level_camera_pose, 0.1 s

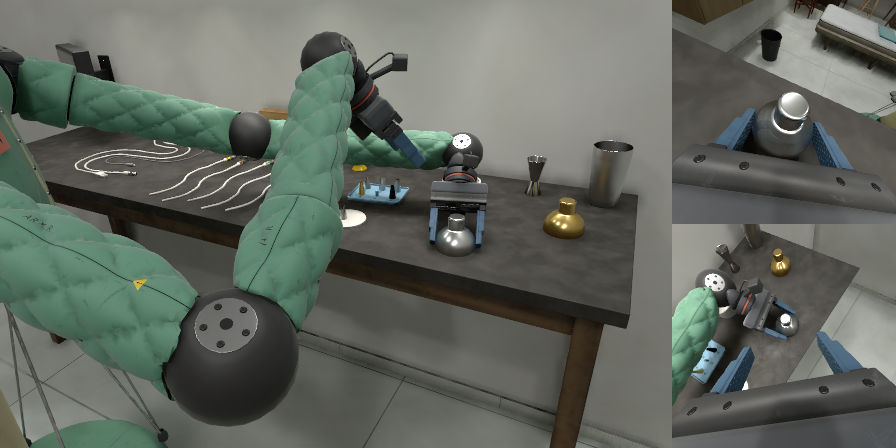R 106 285 832, 60 78 17, 27 0 -96, 88. L 209 484 860, -21 59 -78, -97 -1 25, 77. Camera 1302, -3 45 89, 100 6 0
R527571458560578517527500404088 L552621465479559422403499525077

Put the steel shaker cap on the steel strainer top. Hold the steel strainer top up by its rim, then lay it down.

R526571458560578517527500404088 L552621465479559422403499525067
